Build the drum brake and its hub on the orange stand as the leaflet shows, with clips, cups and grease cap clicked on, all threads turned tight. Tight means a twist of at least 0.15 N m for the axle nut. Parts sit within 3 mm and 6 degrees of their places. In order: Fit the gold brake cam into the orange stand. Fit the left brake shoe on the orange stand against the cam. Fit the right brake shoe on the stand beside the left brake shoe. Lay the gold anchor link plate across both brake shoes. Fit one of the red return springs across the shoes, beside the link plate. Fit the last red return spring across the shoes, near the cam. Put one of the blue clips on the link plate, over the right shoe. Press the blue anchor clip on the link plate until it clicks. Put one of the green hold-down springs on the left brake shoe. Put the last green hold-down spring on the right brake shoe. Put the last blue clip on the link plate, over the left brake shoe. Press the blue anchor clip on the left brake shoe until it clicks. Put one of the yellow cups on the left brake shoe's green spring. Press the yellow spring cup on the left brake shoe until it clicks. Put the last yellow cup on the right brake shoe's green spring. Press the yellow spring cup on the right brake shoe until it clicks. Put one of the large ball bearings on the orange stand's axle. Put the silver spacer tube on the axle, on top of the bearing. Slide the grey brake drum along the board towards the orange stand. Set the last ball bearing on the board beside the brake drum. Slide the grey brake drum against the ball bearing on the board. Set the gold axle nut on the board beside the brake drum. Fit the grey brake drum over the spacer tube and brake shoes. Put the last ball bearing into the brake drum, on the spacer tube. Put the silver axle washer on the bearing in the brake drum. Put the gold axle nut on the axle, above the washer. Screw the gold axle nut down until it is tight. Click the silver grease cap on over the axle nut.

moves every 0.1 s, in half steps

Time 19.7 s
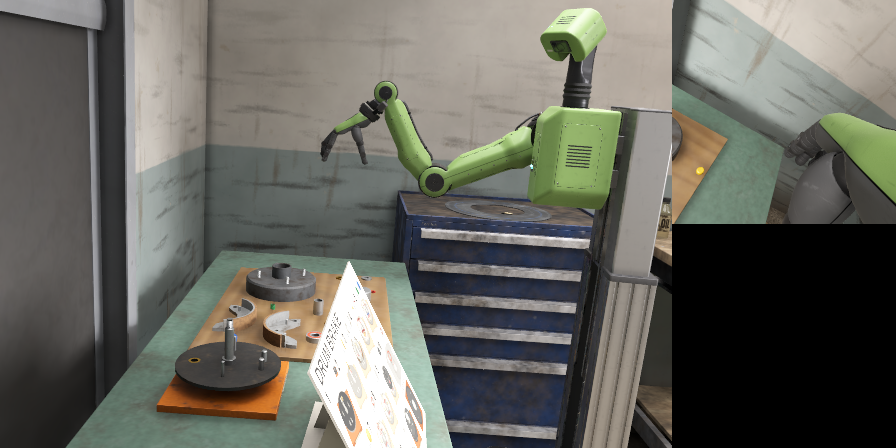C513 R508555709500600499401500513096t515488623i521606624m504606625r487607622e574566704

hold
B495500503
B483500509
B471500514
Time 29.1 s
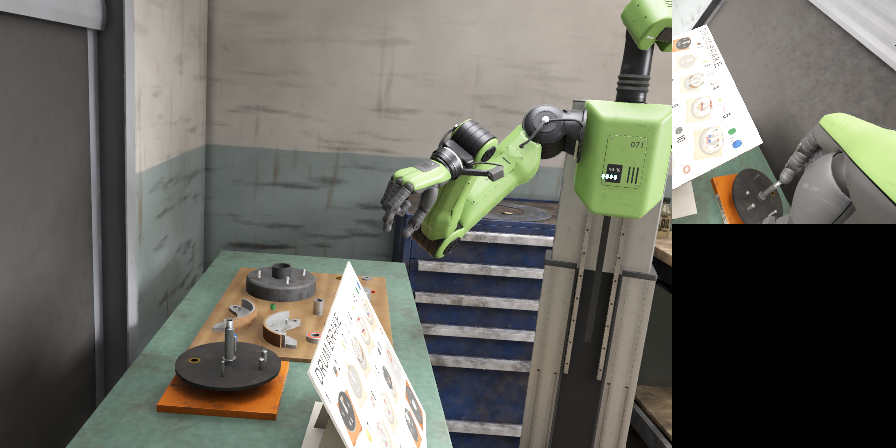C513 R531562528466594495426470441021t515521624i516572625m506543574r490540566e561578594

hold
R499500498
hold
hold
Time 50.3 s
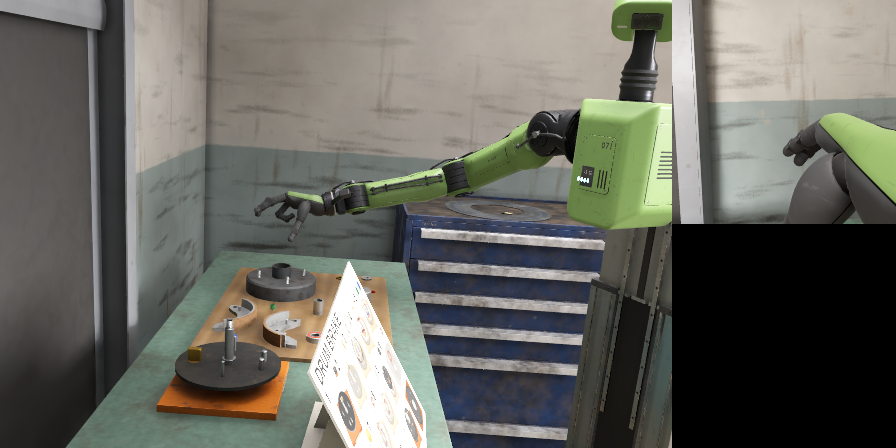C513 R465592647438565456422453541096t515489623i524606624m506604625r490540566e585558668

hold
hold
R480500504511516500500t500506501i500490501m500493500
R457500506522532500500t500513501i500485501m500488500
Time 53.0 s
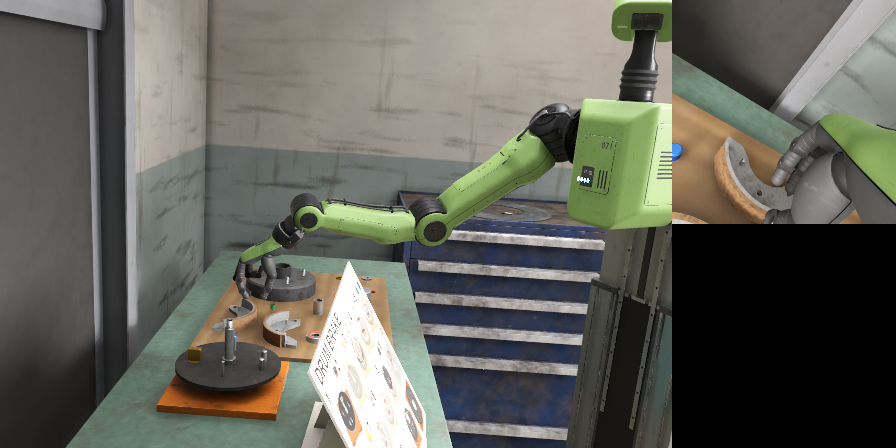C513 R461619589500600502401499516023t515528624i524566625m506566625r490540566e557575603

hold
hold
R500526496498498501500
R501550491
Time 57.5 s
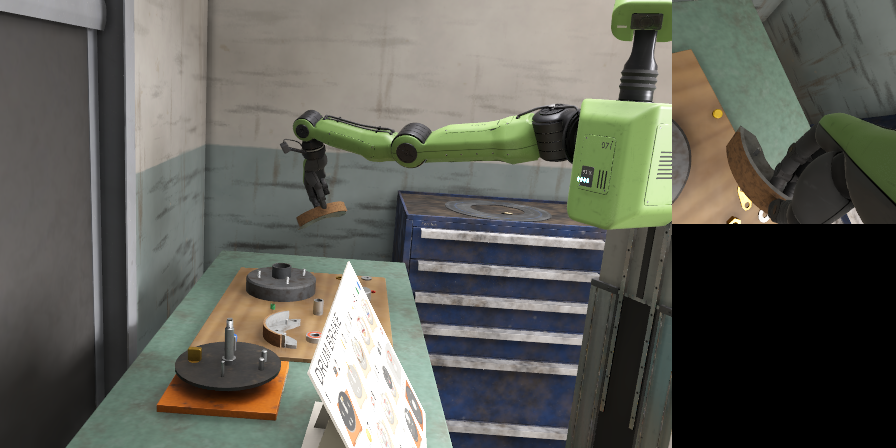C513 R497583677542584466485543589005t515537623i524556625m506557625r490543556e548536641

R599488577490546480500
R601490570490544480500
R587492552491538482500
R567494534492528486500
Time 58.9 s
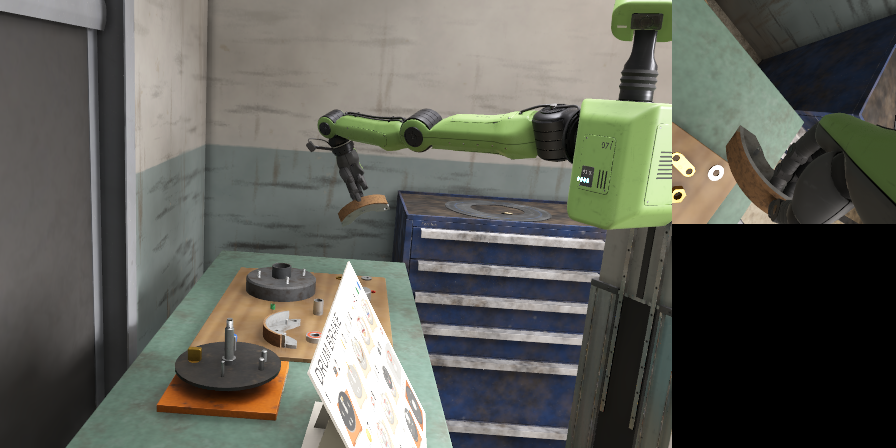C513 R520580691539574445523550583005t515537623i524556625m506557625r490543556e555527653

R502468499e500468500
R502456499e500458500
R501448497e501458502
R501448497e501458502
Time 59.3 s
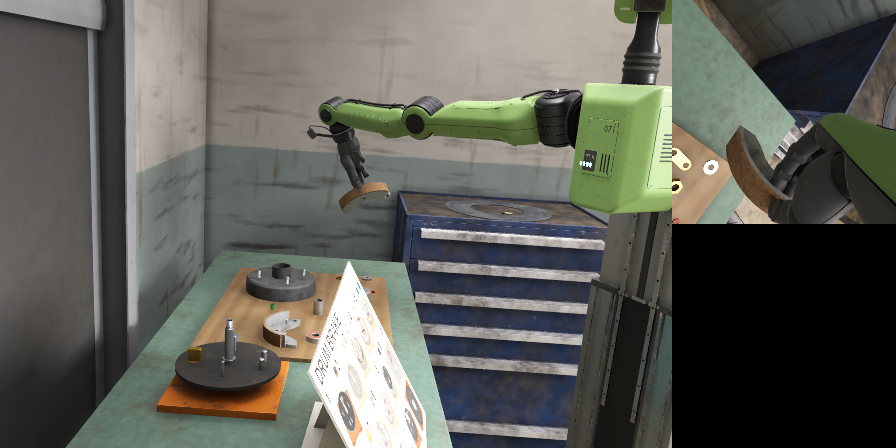C513 R520570691538574445523550583005t515537623i524556625m506557625r490543556e555519653

R500452500e500458500
R500458500e500458500
R502460499e500458500
R501458497e500458500
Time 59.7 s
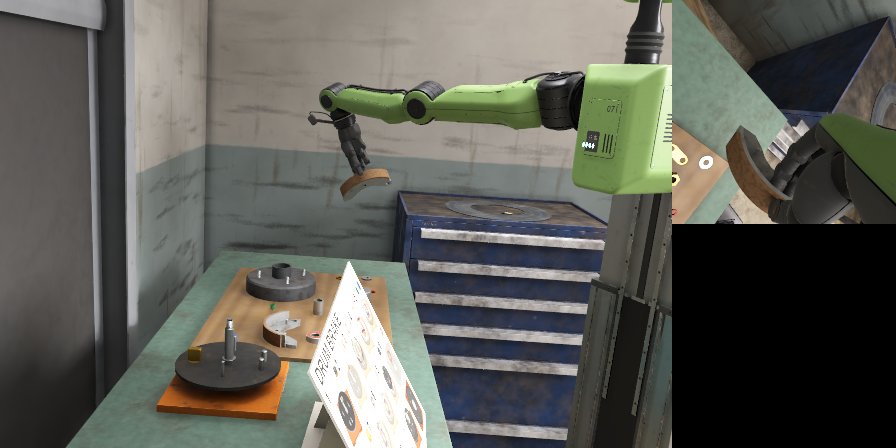C513 R520561691539574445523550583005t515537623i524556625m506557625r490543556e555510653

R501456497e500458500
R502460499e500458500
R502472499e499460498
R500486500
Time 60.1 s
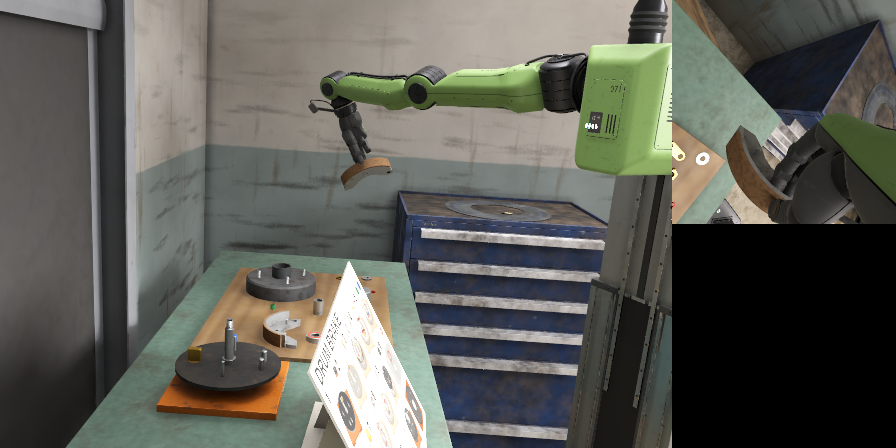C513 R520554691538574445523550583005t515537623i524556625m506557625r490543556e555501653

R499496498
hold
hold
hold
Rt502514495m499490495
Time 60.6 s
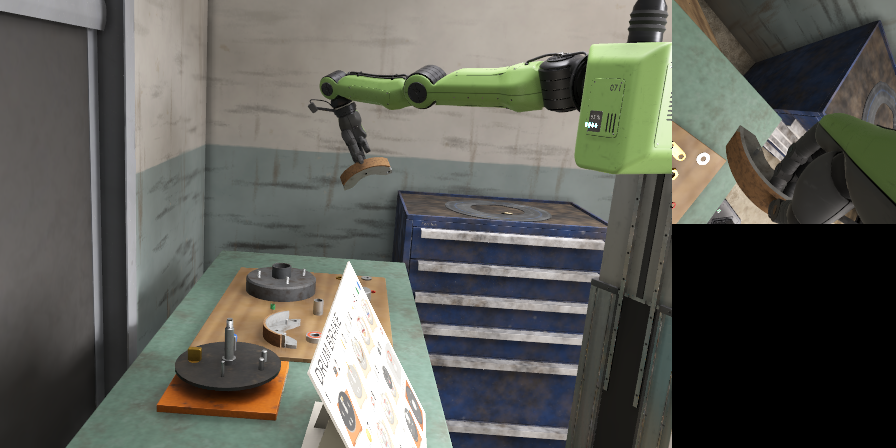C513 R519554691538574445523550583005t515537623i524556625m506557625r490543556e555500653

B500500504
R502498499 B500500513
B500500524
R499498496 B500500534
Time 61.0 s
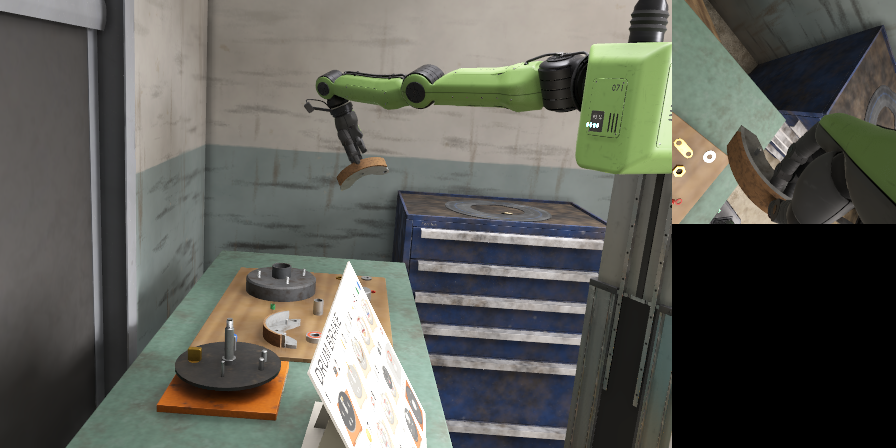C513 R516554686540574446520550584005t515536623i524556625m506556625r490543556e552500649

R498498494 B500500543
R498498494 B500500552
B500500559
B500500565
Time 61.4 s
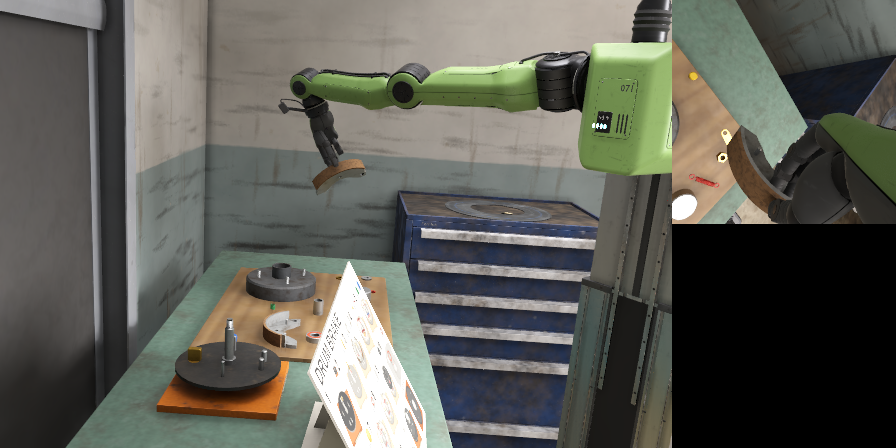C513 R499554663548574453507550586005t515536623i524556625m506556625r490543556e541500632

R501498497 B500500571
B500500575
R501498497500498500500 B500500578
R501498497 B500500580
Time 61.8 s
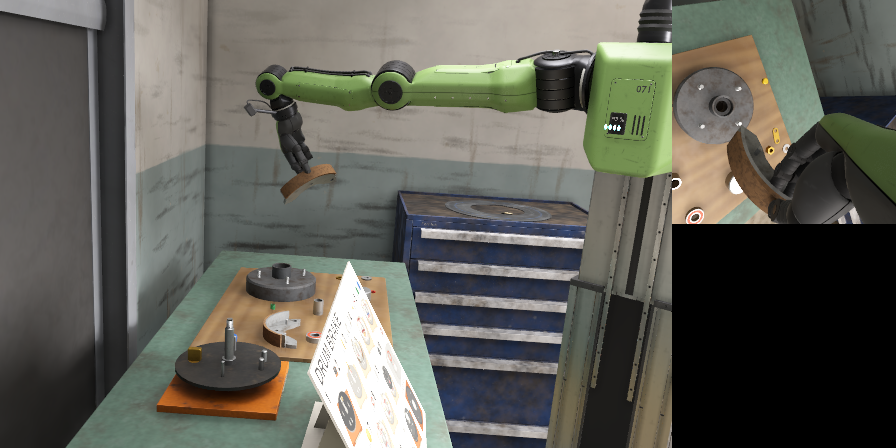C513 R482554625558574465487550585005t515536623i524556625m506556625r490543556e530500605

B500500580
B500500579
B500500576
B500500573
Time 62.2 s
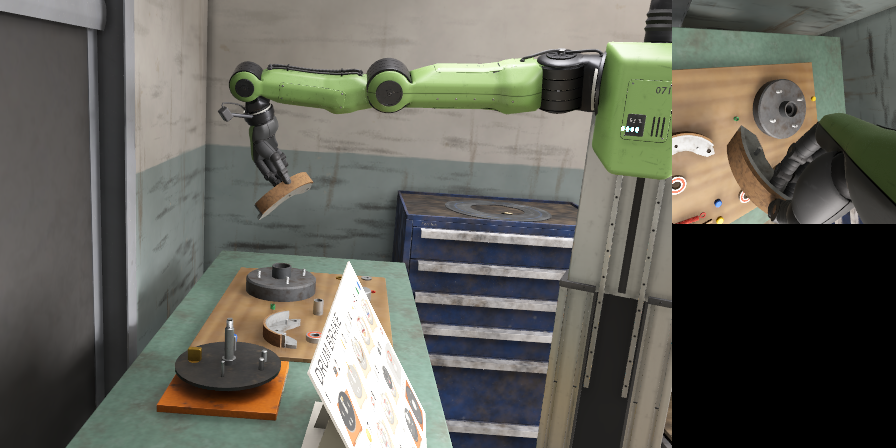C513 R474554582564574480467550580005t515536623i524556625m506556625r490543556e526500574

B500500568
B500500562
B500500554
R501498504 B500500546
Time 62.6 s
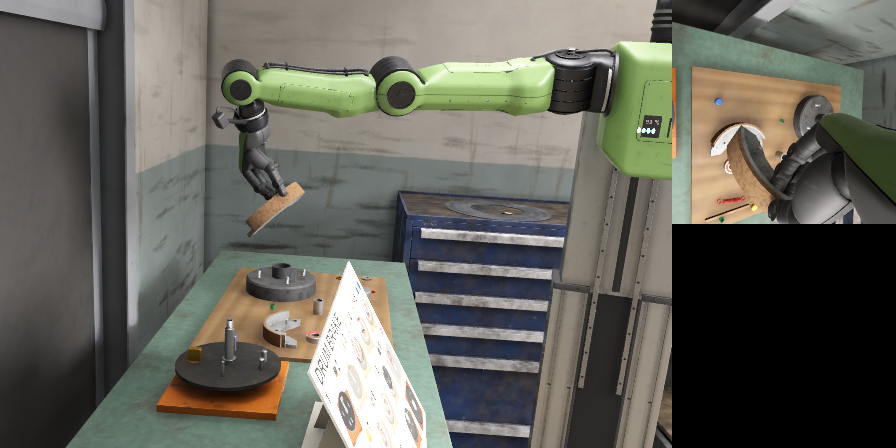C513 R476554547567574493452550572005t515536623i524556625m506556625r490543556e528500549

R501498504500502500500 B500500537
R501498504 B500500527
R500498504 B500500517
B501500507
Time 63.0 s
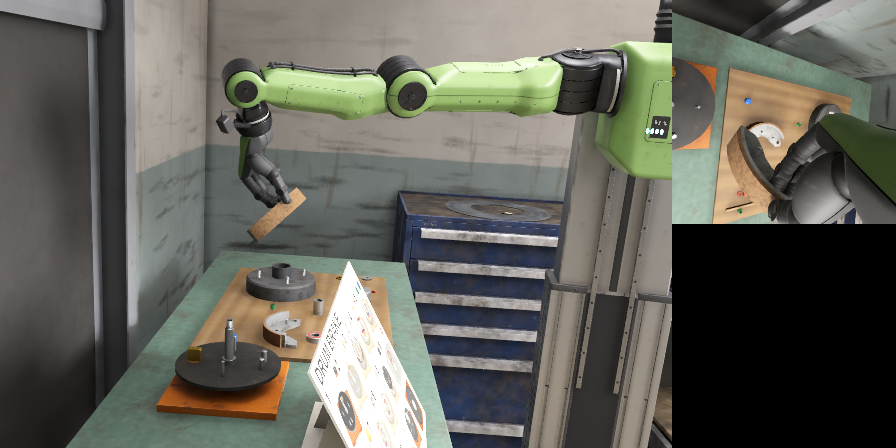C513 R478554532567574498447550568005t515536623i524556625m506556625r490543556e530500538

B504500501
B512500500
B522500500
B531500500
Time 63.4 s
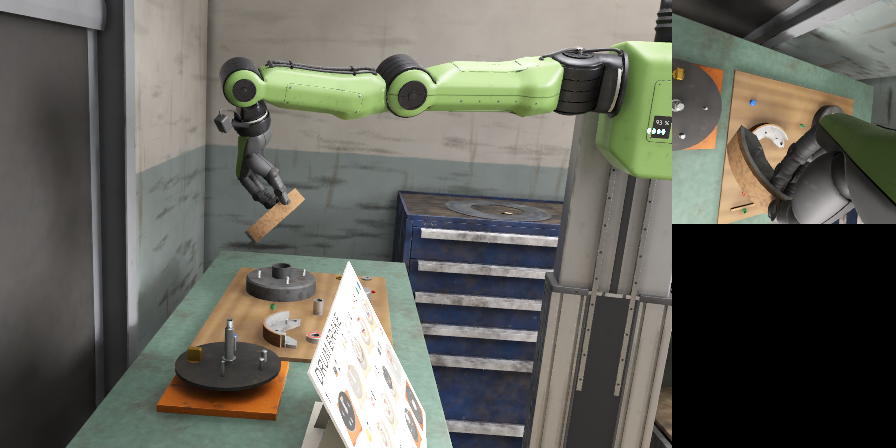C513 R477554528567574498446550568005t515536623i524556625m506556625r490543556e529500533

Rt501513496 B539500500
R500500496 B547500500
B554500500
B559500501
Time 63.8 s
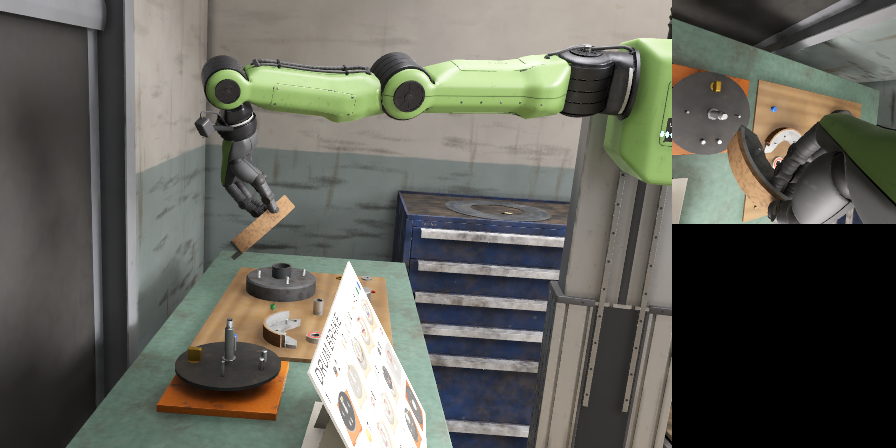C513 R474554508567574498446550568005t515536624i524556625m506556625r490543556e525500513

B563500501
B566500501
B568500501
B569500501
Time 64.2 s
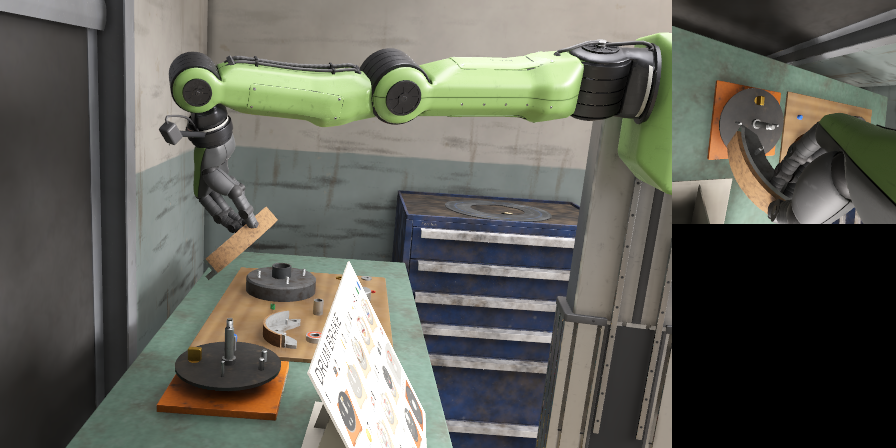C513 R469554479567574499446550568005t515536624i524556625m506556625r490543556e520500485

B568500500
B566500500
B563500501
B558500501
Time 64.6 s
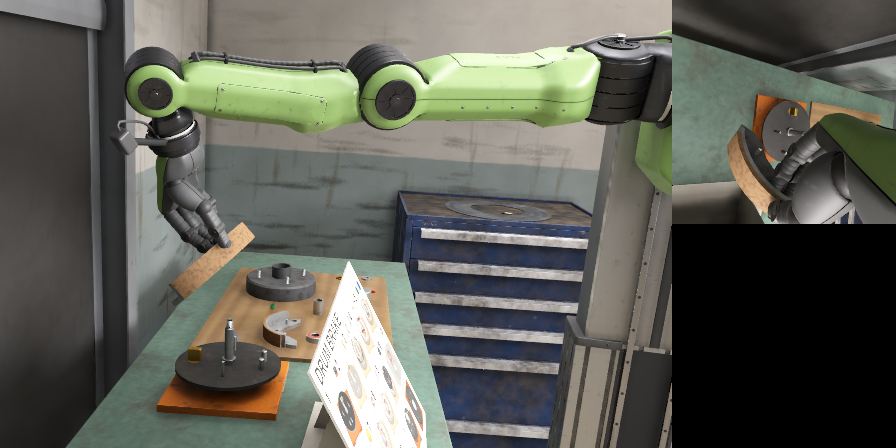C513 R464554453567574499446550568005t515536624i524556625m506556625r490543556e515500456

B552500500
B545500500
B537500500
B529500500
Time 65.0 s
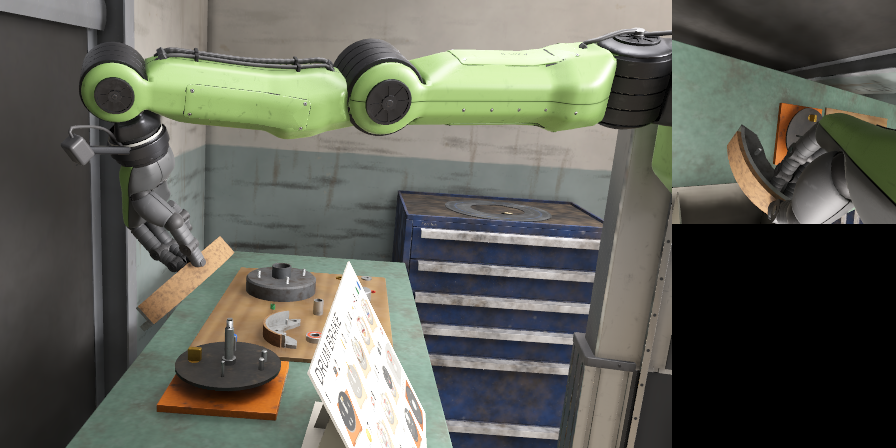C513 R460554429567574499446550568005t515536624i524556625m506556625r490543556e512500436

B520500500
B510500500
B503500497
Rt500513495i498493497m500492495 B500500485
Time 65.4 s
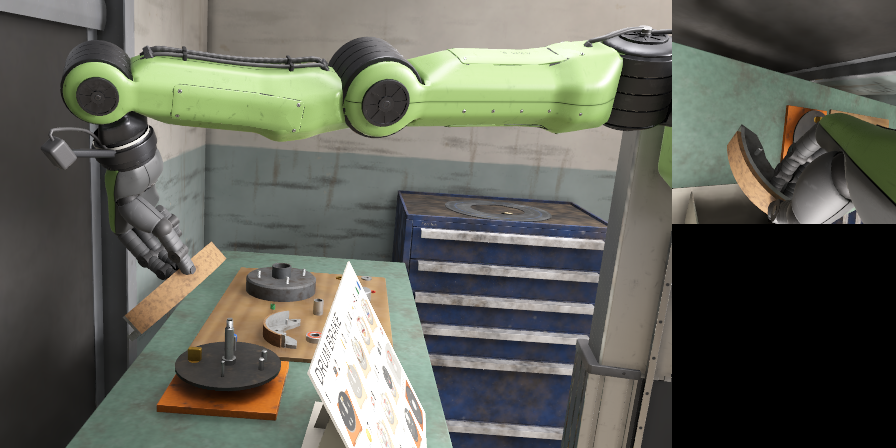C513 R459554424567574499446550568005t515536624i524556625m506556625r490543556e511500431

B499500469
R500500504 B500500454
R498500505t501515495i499491497m499490495 B500500443
Rt502518493i499490496m499489494 B500500435
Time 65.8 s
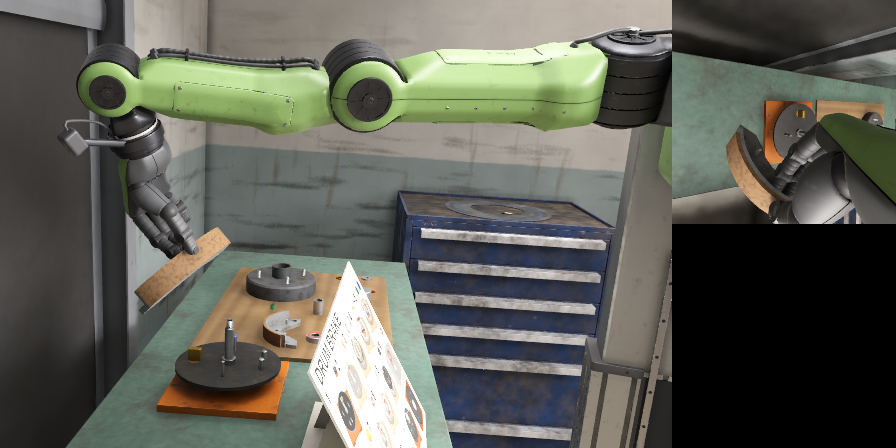C513 R455554448567574490455550574005t515536623i523556625m506556625r490543556e507500447

R501498504t502519493m499488494 B500500431
B500500430
B500500433
Rt502518493 B500500441
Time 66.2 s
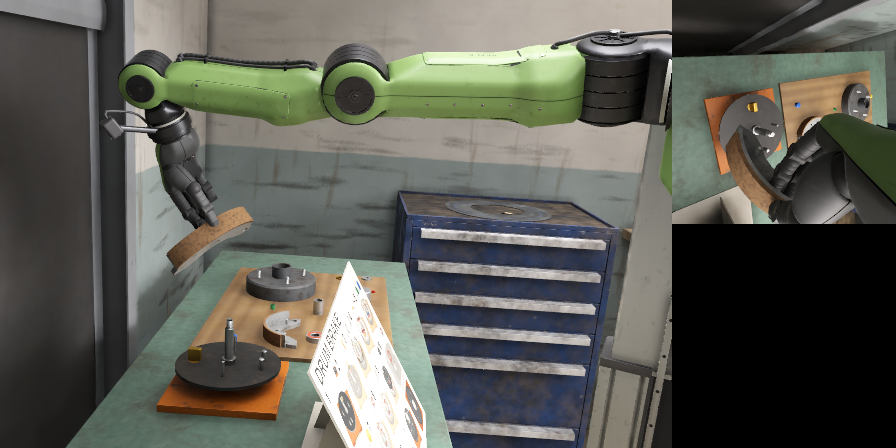C513 R456554487563574476472550582005t515536624i524555625m506556625r490543556e507500475

B500500452
R500498496t502517494i498491497m500490495 B500500465
B500500480
R500498494
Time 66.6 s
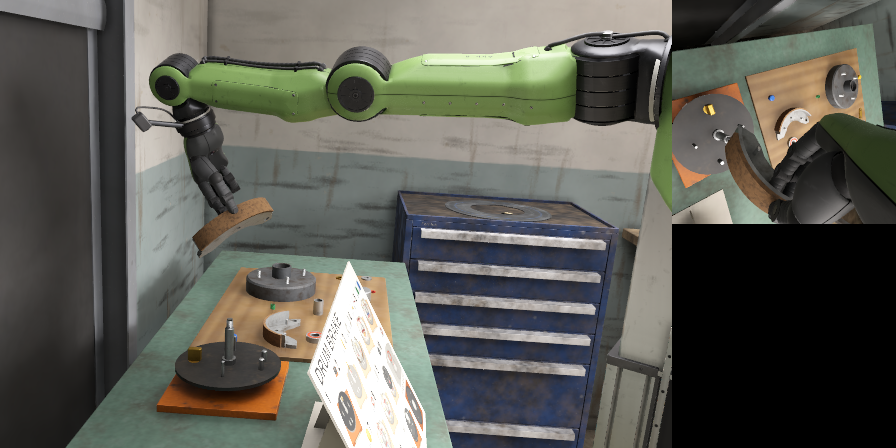C513 R460554507560574469481550584005t515536624i524555625m507556625r490543556e509500490

R499498492t502516495i498492497
Rt502515495
Rt502514495i498493497m498491495
Rt501513496i499493497m499491496
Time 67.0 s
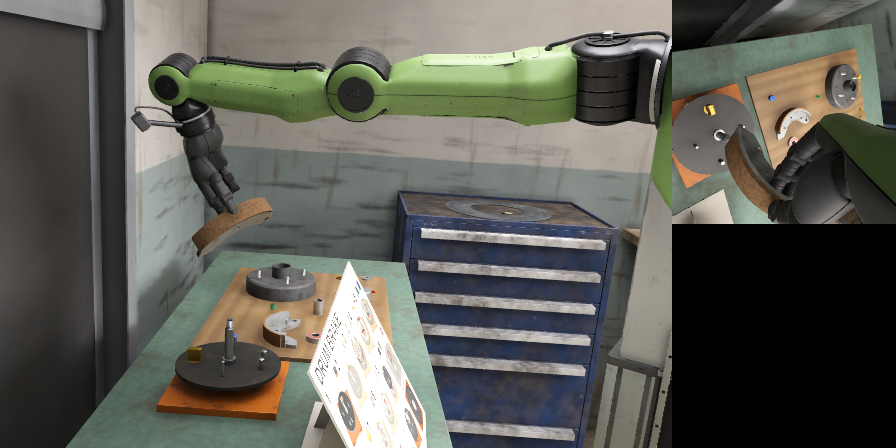C513 R459554506560574470481550584005t515536624i523555625m507556625r490543556e509500489

Rm499492496
hold
Ri499494498m499491496
hold
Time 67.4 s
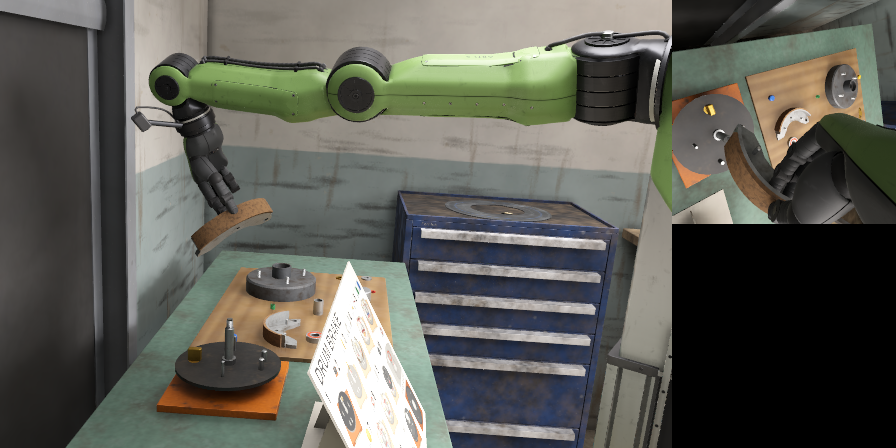C513 R459554506560574470481550584005t515536624i524555625m506556625r490543556e509500489

hold
R490518491513506506500
R480540482529512512500t502511496
R474560474538516519500m499492496
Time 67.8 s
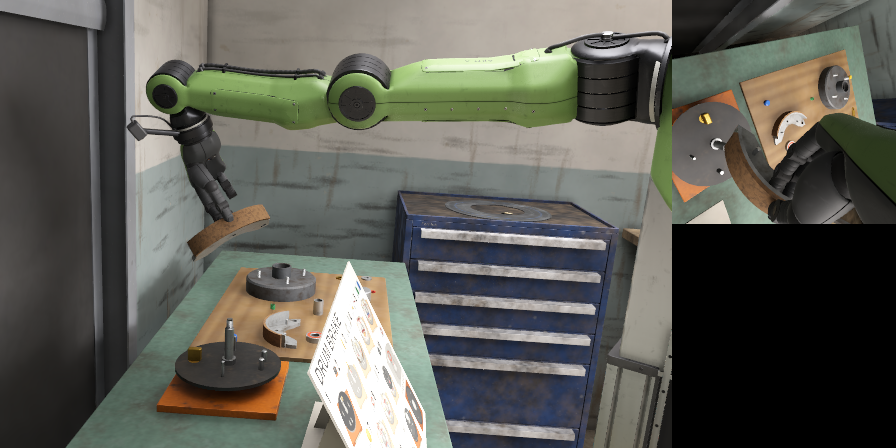C513 R457558504555580475482540590005t515536624i524556625m507556625r490543556e509504487

R476574471540520525500i498494498
R483586468540522530500
R492596469538520532500t501513496
R503604471535518534500i499493497
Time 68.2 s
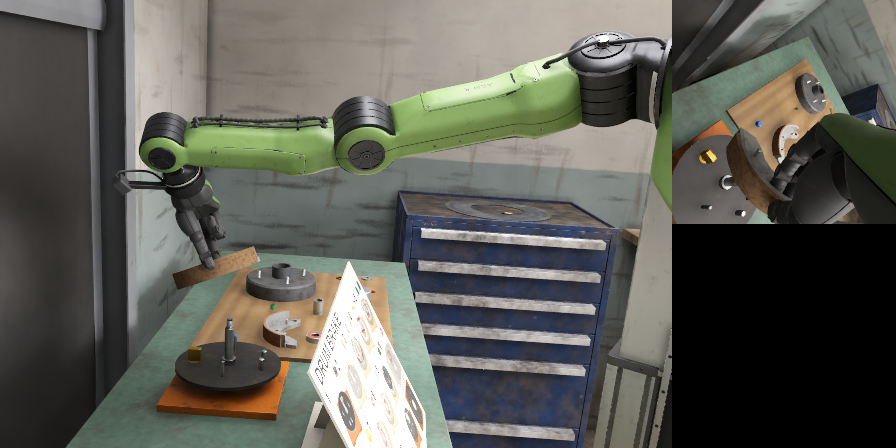C513 R453574499538592491491513599005t515536624i523556625m506556625r490543556e512521481

R515608473530518533500t501513496i499492497m499491496
R525610475523516532500
R531606481516514530500i499493497
R526586490509512522500
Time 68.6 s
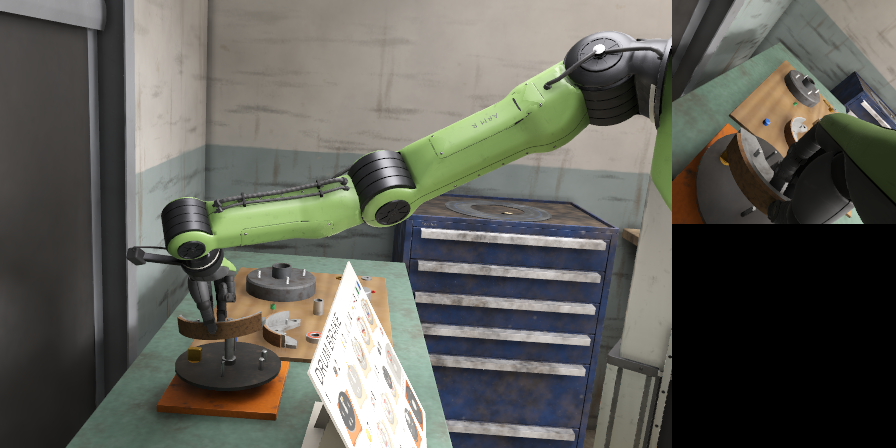C513 R456602494512599509504490599005t515535624i524556625m505556625r490543556e521539480

R518562497501506513500
R508532499500502504500
hold
hold
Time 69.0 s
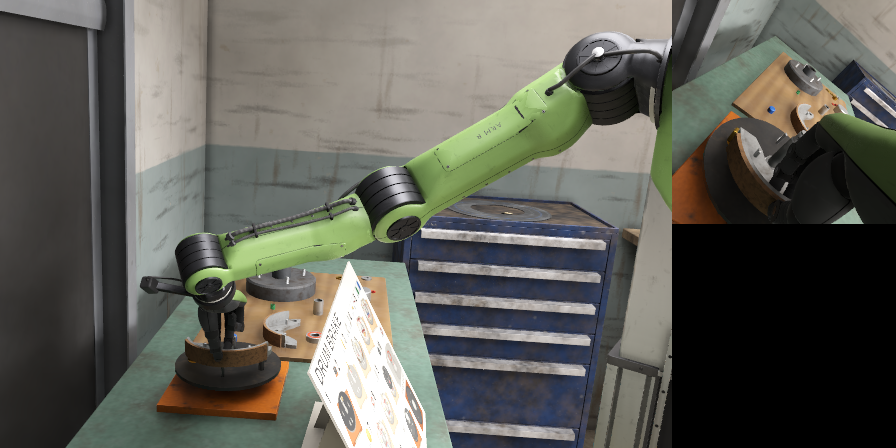C513 R459611493506599510508490599005t515535624i524556625m505555625r490543556e523543479

hold
hold
R500500500503492503500
R502502499506486504500
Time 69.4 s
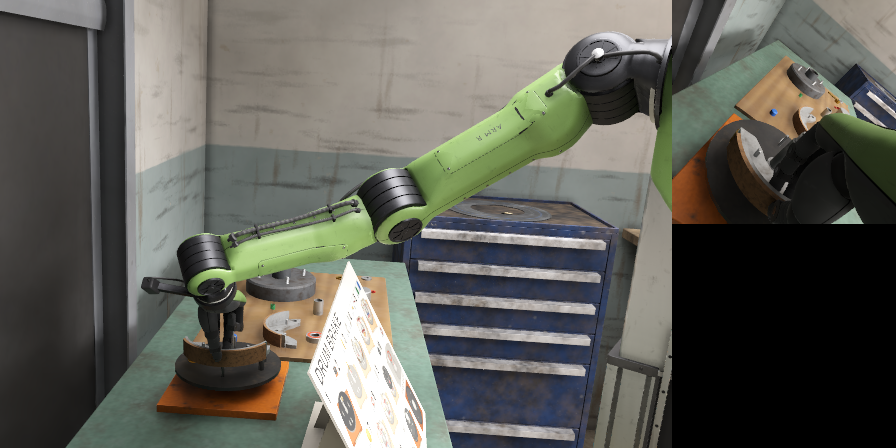C513 R458611493504599511504489599005t515535624i524556625m505555625r490543556e524543480

R503502501503488503500
R501502502
R501504502
R502508499
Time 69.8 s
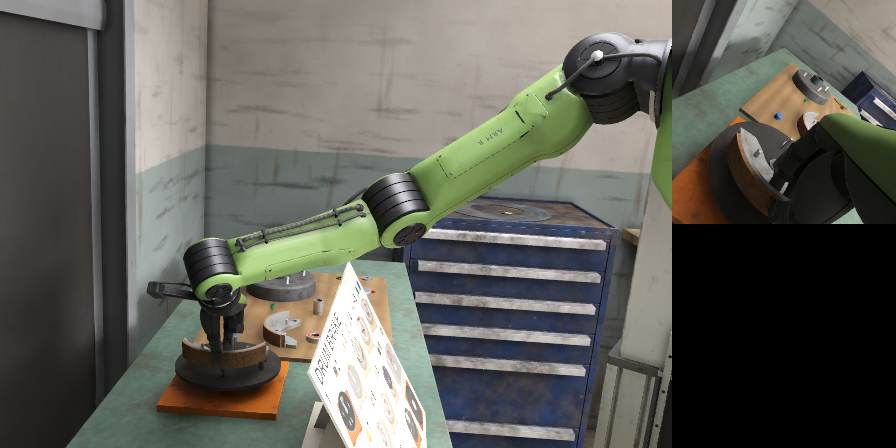C513 R458612494503599512500488599005t515535624i524556625m505555625r490543556e526546483

R502508499
R502506499498500501500
R500504500
hold
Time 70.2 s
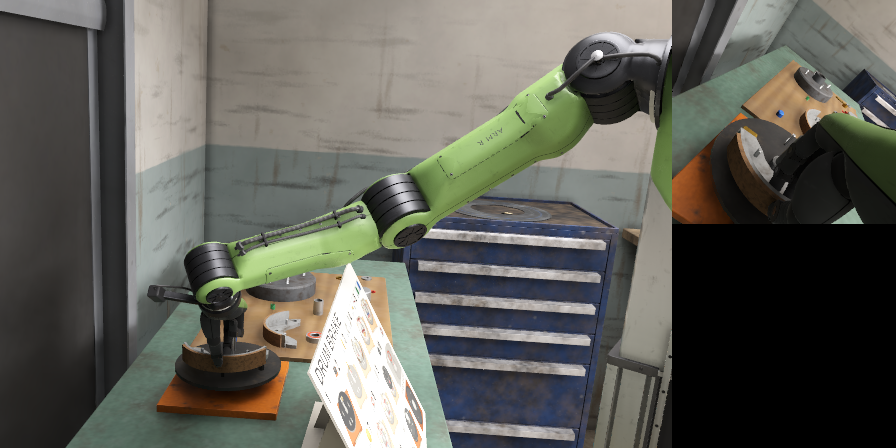C513 R458613494503599511500489599005t515535624i524556625m505555625r490543556e526546482

hold
hold
R502500499
R503502501501500502500
R501506502
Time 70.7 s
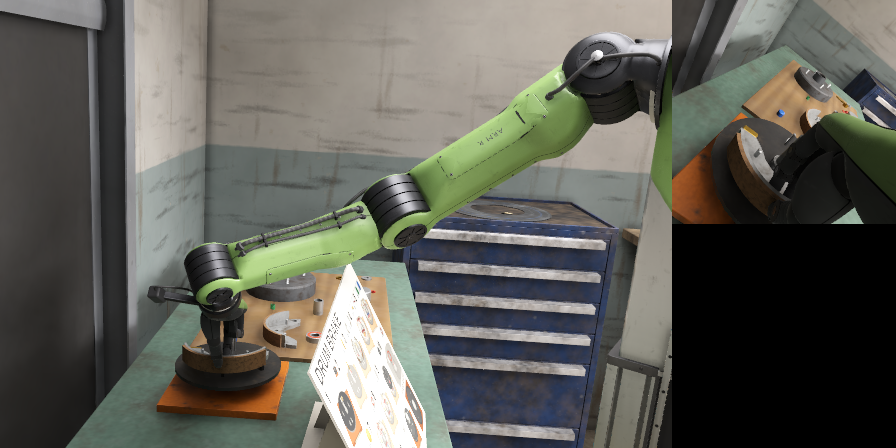C513 R458614494502599511500489599005t515535624i524556625m505555625r490543556e526546482

R501510502498500501500
R500514500
R502516499499500503500
R502514499500500504500
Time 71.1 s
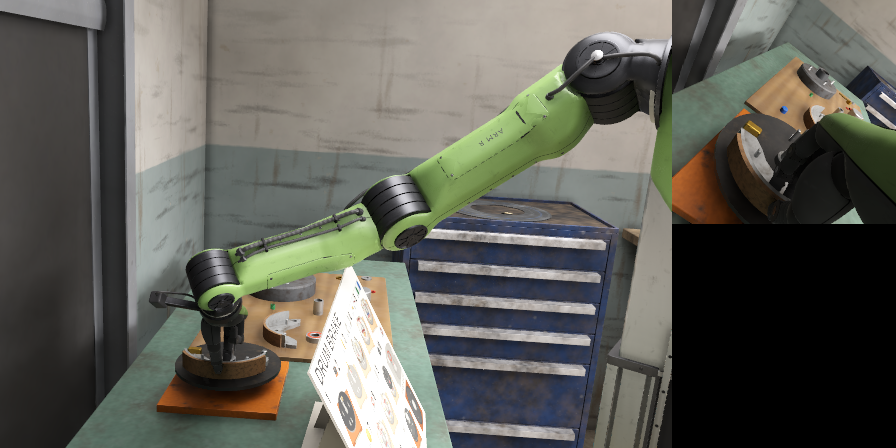C513 R459617494502599510500490599005t515535624i524556625m505555625r490543556e526546481

R503512501500500504500
R503508501
hold
hold
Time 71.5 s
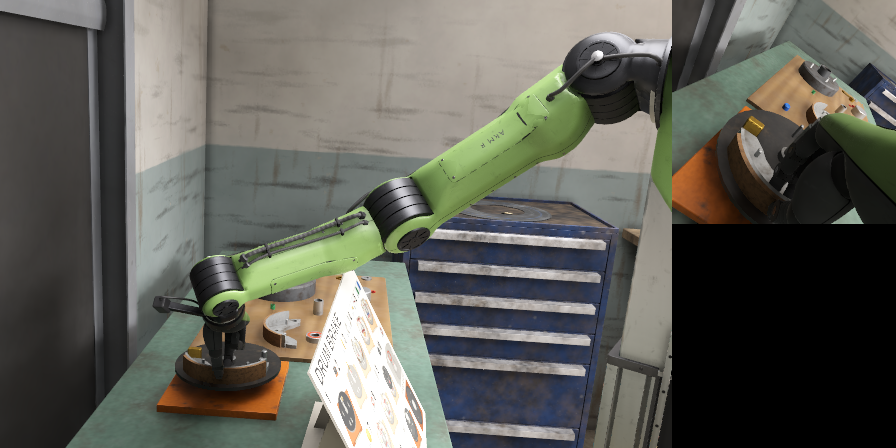C513 R459619494500600510501490600007t515535624i524556625m506556625r490543556e527547481

Rt501510497i499495498m500494497
Rt500503499i500498499m500498499
Rt500499500i500501500m500501500
Rt500498500i500502500m500502500
Rt500498500i500502500m500502500
R500500500
R500496500500502500500
R500474500502512499500t500501500i500501500m500502500r500499502
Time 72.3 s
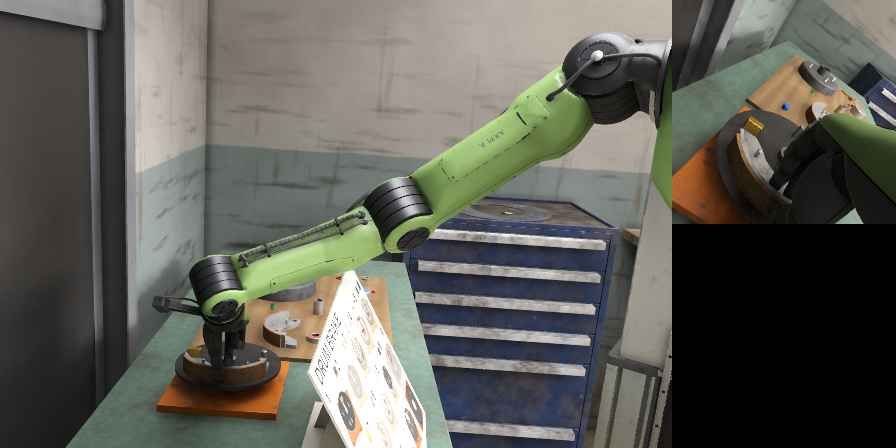C513 R459618494500600510502490599011t515532624i524559625m506558625r490543556e527547481

R495446498503520497500t500497500i500505500m500506500r500498505
R479416495496516491500t500496500i500507500m500507500r500498506
R467394494488508481500t500496500r500499506
R465380488480500476500m501503500r500499505
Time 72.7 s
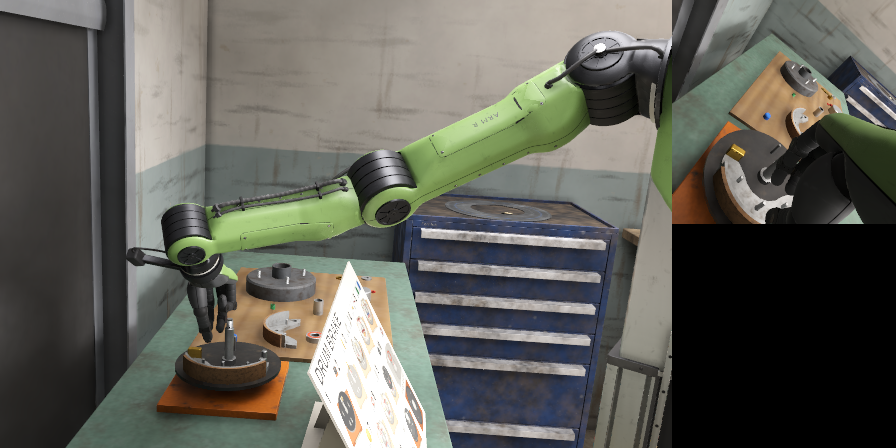C513 R455601493508599506511493599021t515529624i524565625m506565625r490541562e519537478

R472380479474490474500
R475382465471478475500r500500502
R479390448470466479500
R481410430474454484500
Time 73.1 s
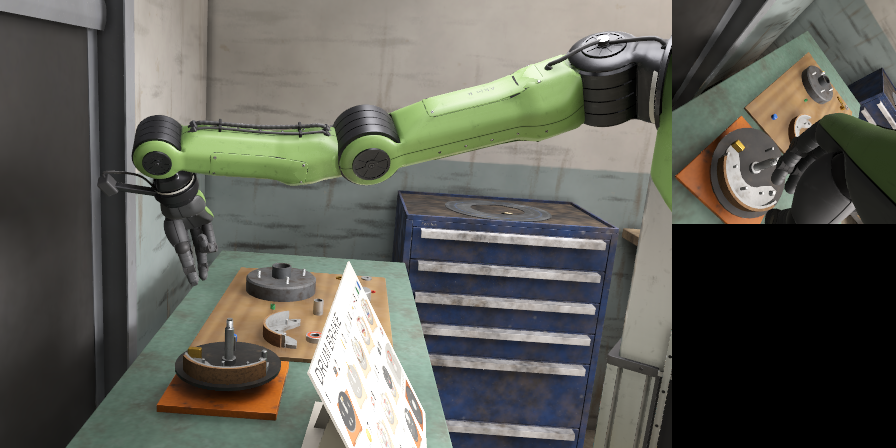C513 R449573483528595487492515598023t515528624i524566625m506566625r490540566e512521475

R482434417480446493500
R487456406487442499500
R492472404493442503500
R502488418495452504500
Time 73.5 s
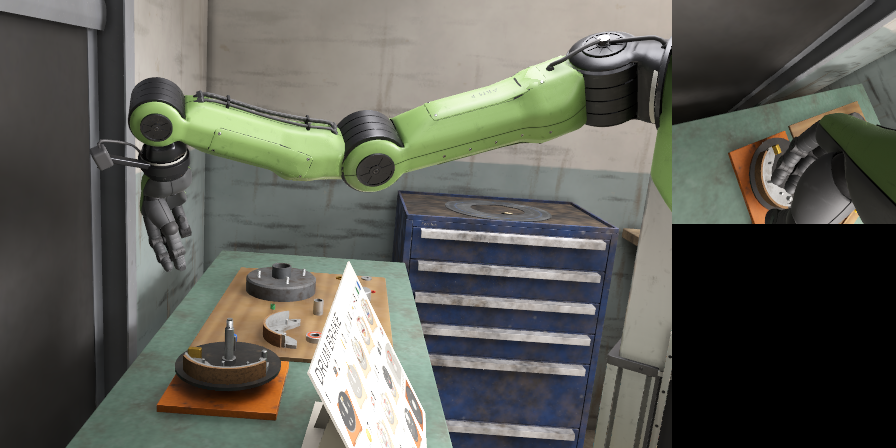C513 R447565463533594493452523585023t515528624i524566625m507566625r490540566e513523470

R505496436497464503500
R503500464499480503500
hold
hold
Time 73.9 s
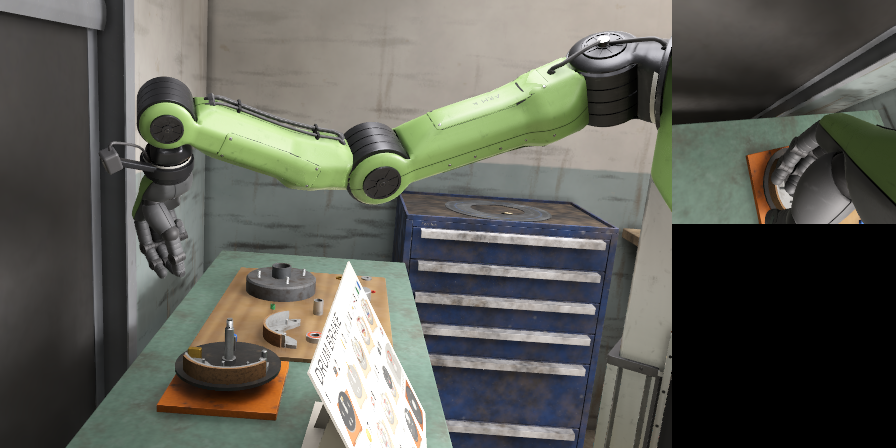C513 R448565457533594497442523578023t515528624i524566625m507566625r490540566e514526468

hold
R499498498
R501488497e500488500
R502472499e500472500
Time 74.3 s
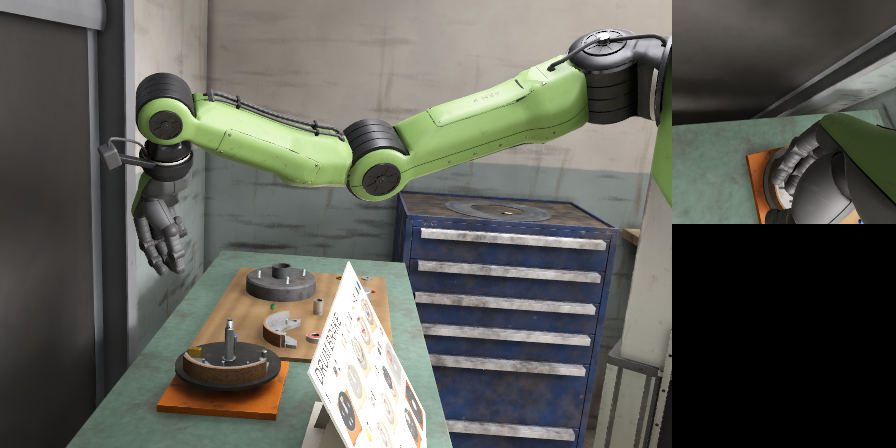C513 R448563457533594496442523578023t515528624i524566625m507566625r490540566e514525468

R500462500e500460500
R500460500e500458500
R500466500e500466500
R500482500
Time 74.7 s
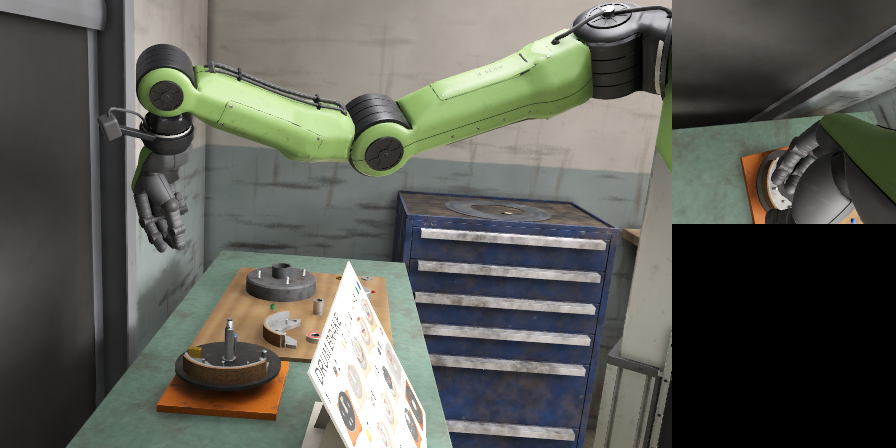C513 R448555457532595496442523578023t515528624i524566625m507566625r490540566e514517468

R500496500
hold
hold
hold
hold
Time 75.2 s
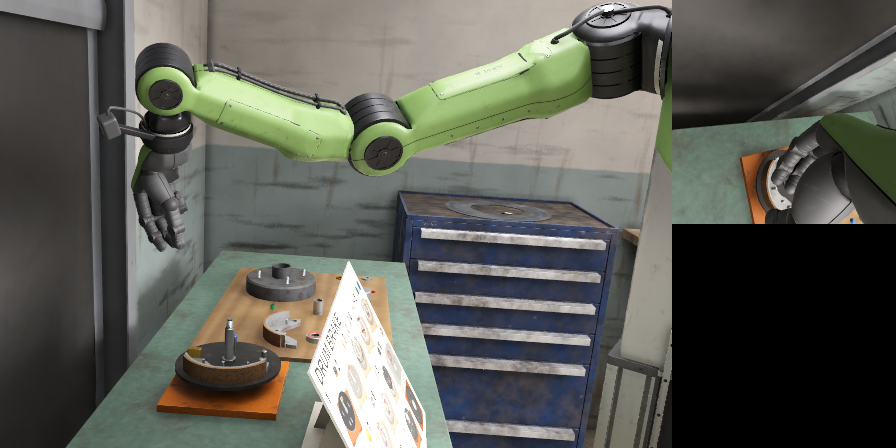C513 R448555457533594496442523578023t515528624i524566625m507566625r490540566e514517468

B500500506
B500500519
R500500496 B500500535
R502500493500500500500 B500500549
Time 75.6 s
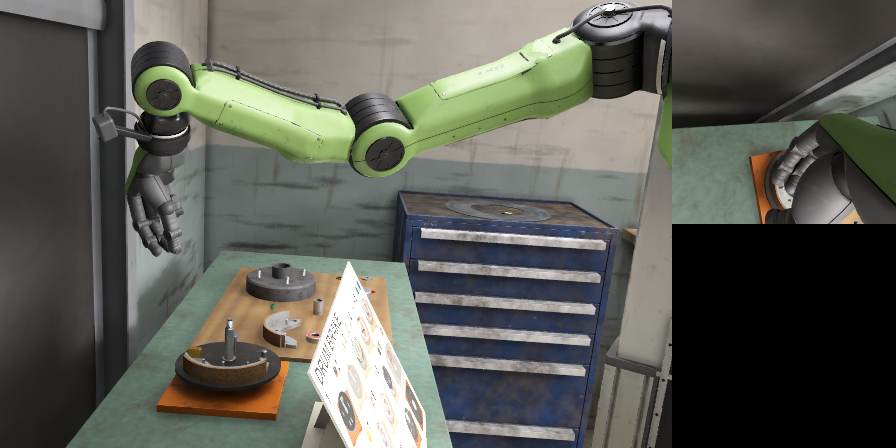C513 R448555447533594498438523575023t515528624i524566625m507566625r490540566e514516461

B500500559
B500500567
R504498499 B500500571
B500500571
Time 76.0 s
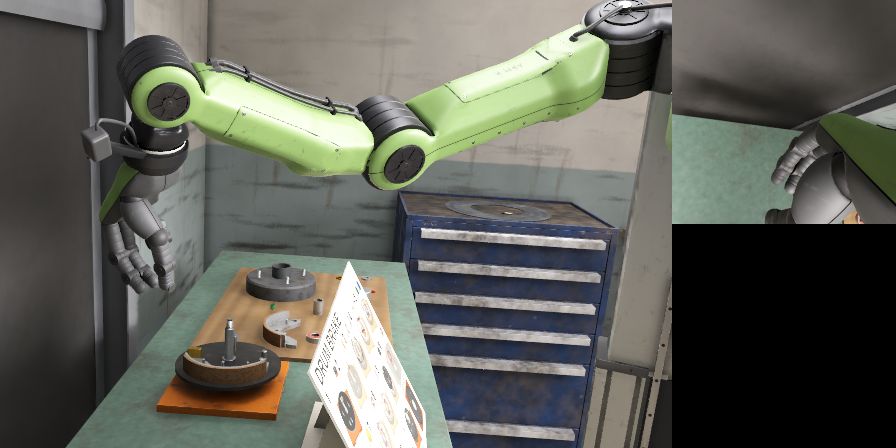C513 R455555410533594504424523561023t515528624i524566625m507566625r490540566e517517437

B500500566
R500500500 B500500559
B500500549
R499500503 B500500536
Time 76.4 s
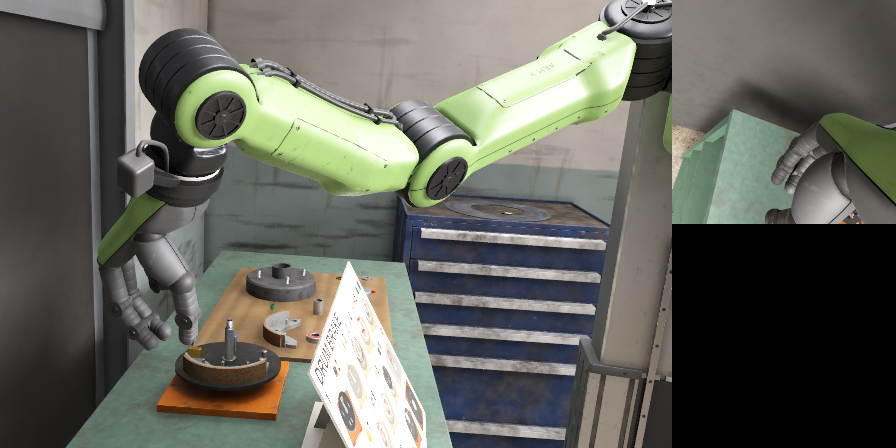C513 R469555378531594510415523546023t515528624i524566625m507566625r490540566e524517416

R497498503 B500500521
R497498503 B499500507
R497498503 B493500501
R497500503 B483500501
